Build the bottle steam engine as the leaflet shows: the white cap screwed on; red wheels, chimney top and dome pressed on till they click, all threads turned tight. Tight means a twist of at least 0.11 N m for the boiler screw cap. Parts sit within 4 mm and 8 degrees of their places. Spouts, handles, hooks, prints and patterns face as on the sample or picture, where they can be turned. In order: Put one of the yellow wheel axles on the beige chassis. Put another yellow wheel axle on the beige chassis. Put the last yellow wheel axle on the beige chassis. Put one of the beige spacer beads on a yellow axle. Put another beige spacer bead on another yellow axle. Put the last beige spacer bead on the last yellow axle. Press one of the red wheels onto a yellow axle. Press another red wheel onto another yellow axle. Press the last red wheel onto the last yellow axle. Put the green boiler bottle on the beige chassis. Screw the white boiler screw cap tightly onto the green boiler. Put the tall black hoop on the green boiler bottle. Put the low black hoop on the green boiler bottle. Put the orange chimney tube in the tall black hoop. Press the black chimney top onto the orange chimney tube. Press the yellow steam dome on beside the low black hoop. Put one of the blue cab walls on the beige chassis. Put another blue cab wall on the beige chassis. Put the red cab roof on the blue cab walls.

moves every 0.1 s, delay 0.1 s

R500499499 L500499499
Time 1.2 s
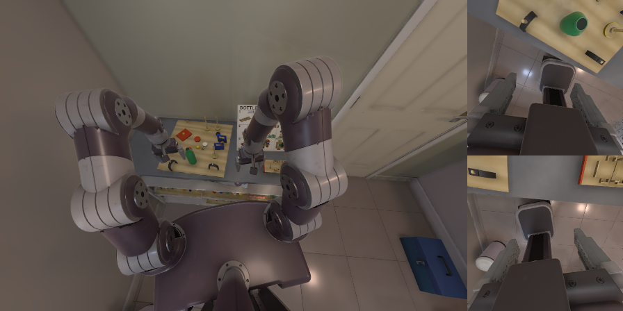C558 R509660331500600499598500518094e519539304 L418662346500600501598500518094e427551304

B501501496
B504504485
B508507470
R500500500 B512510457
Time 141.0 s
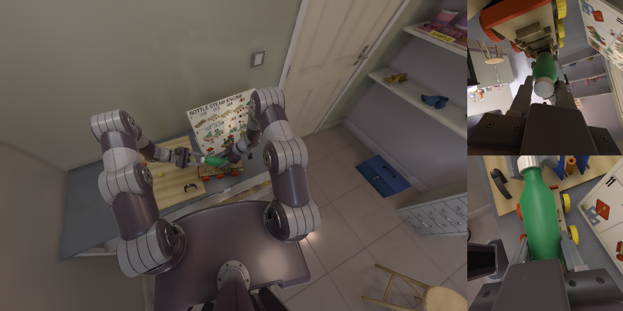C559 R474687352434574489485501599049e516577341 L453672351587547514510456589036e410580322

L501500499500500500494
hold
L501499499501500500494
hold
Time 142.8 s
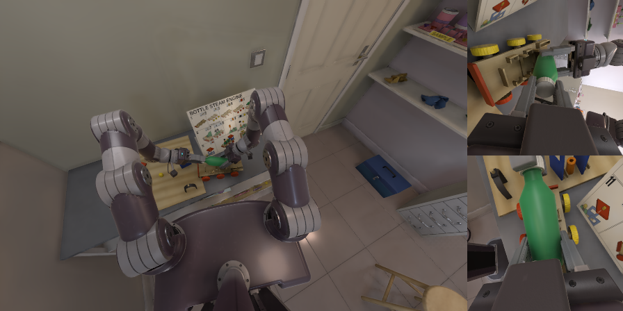C559 R474687352434574489485501599049e516577341 L453672350587547514549418471032e410581321

L502500499546525507500
L501500499546525507500
L501499499546525507500
L501499499546525507500
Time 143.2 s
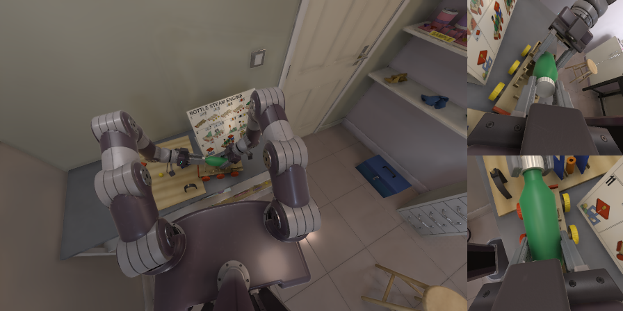C559 R474688352434575489485501599049e516577341 L453672351587547513532466412032e411581321

L502500499546524507500
L502500499546524507500
L501499499546525508500
R500499499 L501499499546525508500
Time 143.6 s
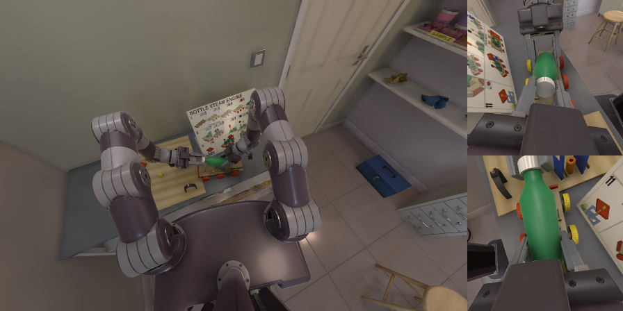C559 R474687352434574489485501599049e516577341 L453672351587547514491543410032e411581320

L501500499546525508500
L501500499544524507500
L501500499533518506500
R500499499500500500500 L500499499488493498500
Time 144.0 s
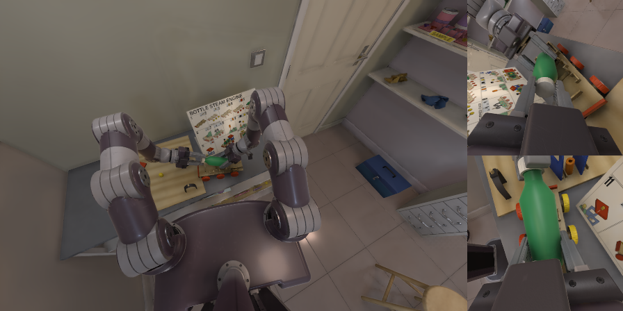C559 R474688352434574490486500599049e516577341 L453672351587547514464581453033e411581320

hold
hold
L501499499
hold
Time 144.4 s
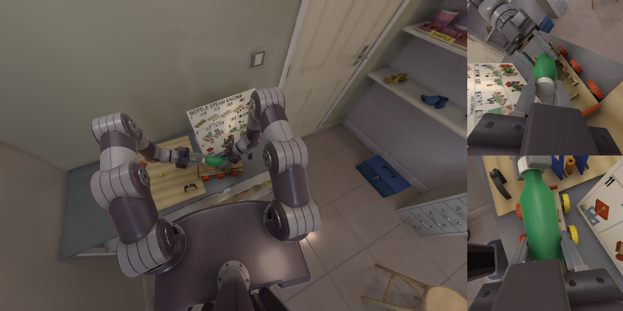C559 R474688352434575490485500599049e516577341 L453672351587547514471573438032e411581320

hold
L501499499502501500500
L501499499503502501500
L501499499504503501500
L501499499504503500500
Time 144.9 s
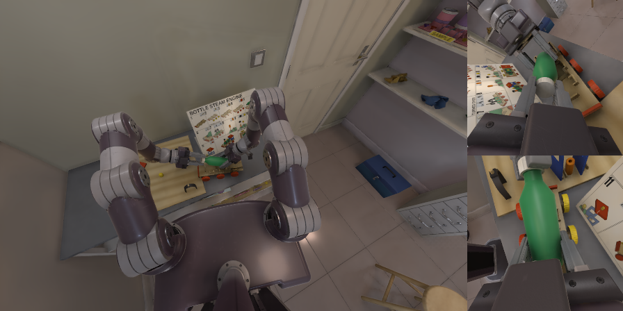C559 R474687352434574490485500599049e516577341 L453672351587547514470574439032e411581320

L501499499503502500500
hold
L500499499502501501500
hold
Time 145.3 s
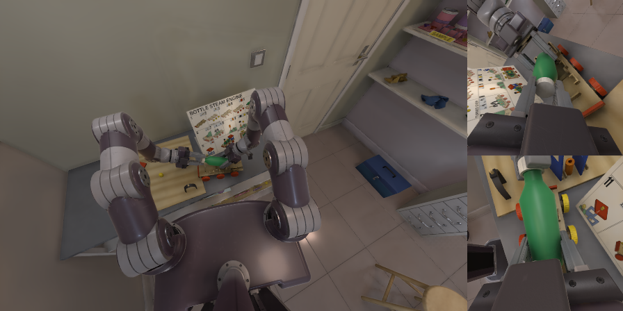C559 R474687352434574490486500599049e517577340 L453672351587547514468576443032e411581320

L501500499502501500500
L501500499502501500500
L500499499502501500500
L500499499502501501500
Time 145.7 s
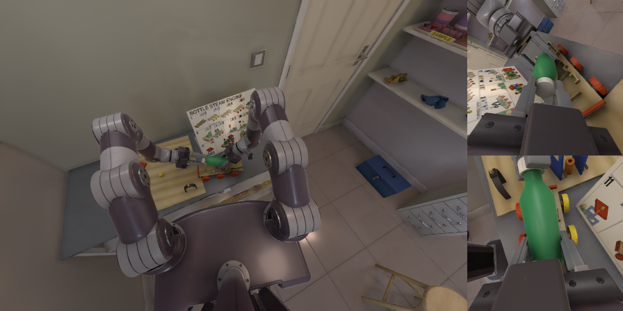C559 R474688352434574490486500599049e516577340 L453672351587547514467577445032e411581320

L501499499502501501500
R501499498499499500500 L501499499502501500500
L501499499502501500500
hold
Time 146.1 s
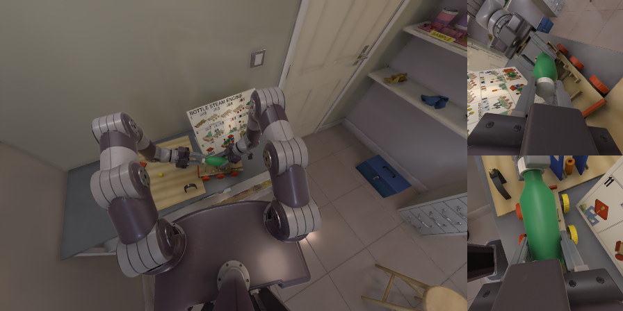C559 R474687352434574490485500599049e516577341 L453672351587547514467578447032e411581320

L500499499502501501500
hold
L501499499502501500500
L501499499502501500500
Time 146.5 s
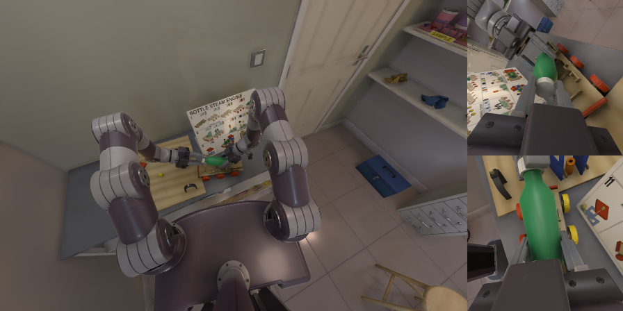C559 R474687352434574490485500599049e516577341 L453672351587547514466579449032e411581320

L500499499502501500500
L500499499503501500500
L500499499504502501500
L501499499504502501500
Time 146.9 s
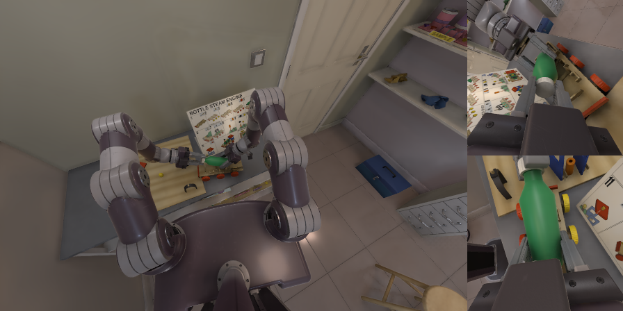C559 R474687352434574490485500599049e516577341 L453672351587547514465580452032e411581320

R501500499 L501499499504502501500
L501499499504503501500
L500499499505503501500
L500499499505502500500
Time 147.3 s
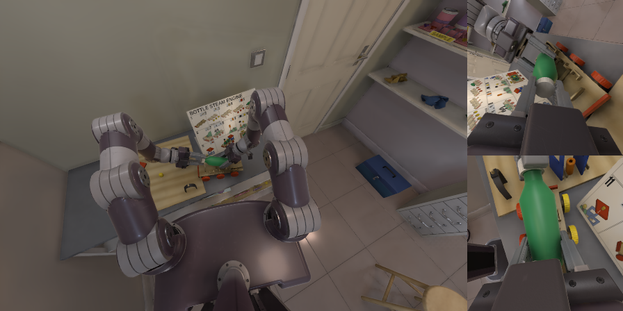C559 R474688352434574490485500599049e517577341 L454672351587547514462582458031e411581320

L500499499504502500500
L500499499504502501500
L500499499503502501500
L500499500502501500500
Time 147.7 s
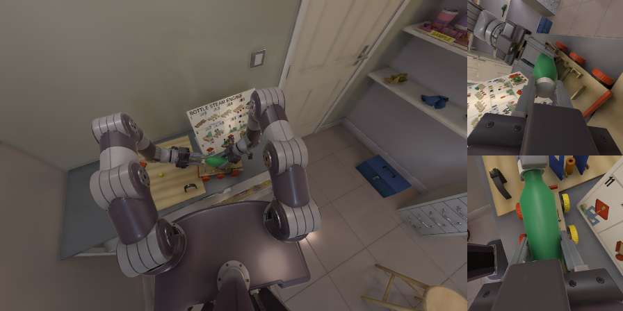C559 R474688352434574490485500599049e517577341 L453672350587547514460584464031e411581320

L500499500502501500500
L500499499502501501500
L500499499502501501500
L500499499502501500500
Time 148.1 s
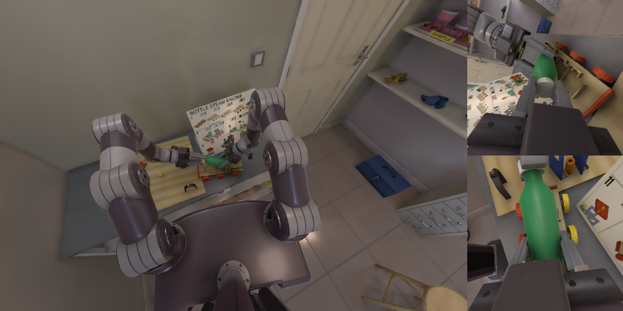C559 R474688352434574490485500599049e517577341 L453672351587547514460585466031e412581320

L500499499502501500500
L500499499502501501500
L500499499502501501500
L500499499502501500500
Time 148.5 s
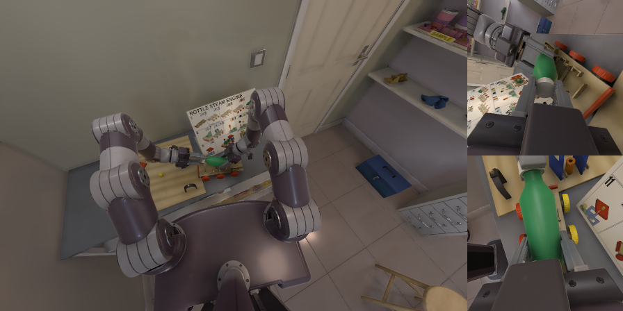C559 R474688352434574490485500599049e517577341 L453672351587547514459585468031e411581320

L501499499500500500500
hold
R500499499
hold
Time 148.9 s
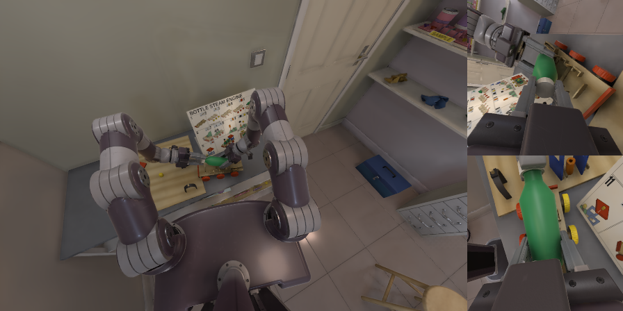C559 R474688352434574489485501599049e517577341 L454672351587547514459585468031e411581320

L500499499
L500499499500500500517
hold
hold
hold
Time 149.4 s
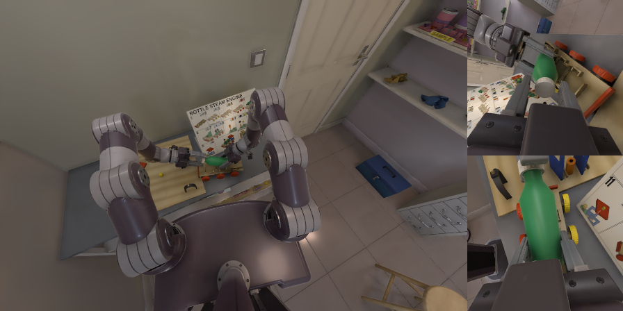C559 R474688352434574489485501599049e516577341 L453672351587547514459585468048e411581320

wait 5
R500500499501501497500 L493495498
R500501499502501493500 L485490496
R499501499502500491500 L487490497500499501500
R499501499502500489500 L494491498500497501500
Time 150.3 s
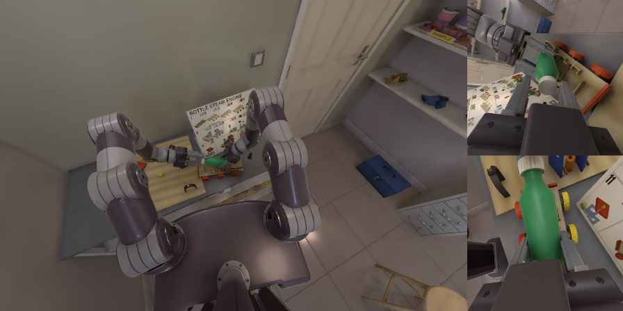C559 R474688352438578491486500599049e514575339 L450670350587547514459585468048e409580318

R500501500502500489500 L492488495498489504500
R500502500502500489500 L483484491494478507494
R500502499503500489500 L475488485491472508500
R500501498503500488500 L470496481490471507494
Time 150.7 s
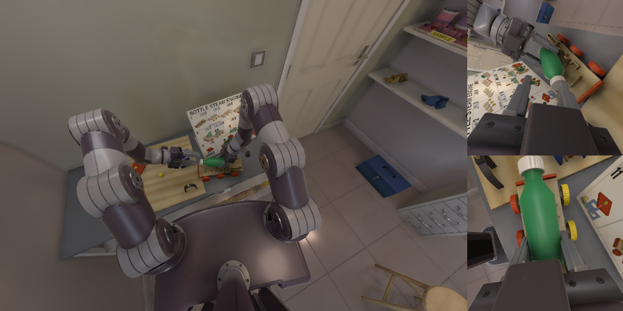C559 R474689352452587492485501599049e509572336 L445665348580553528461582457042e408570312

R500502498502500488500 L468501479489471507500
R499503500502500489500 L467502479488470507494
R500502500502500490500 L467502479488470507500
R501501500502500491500 L467502477488471507500
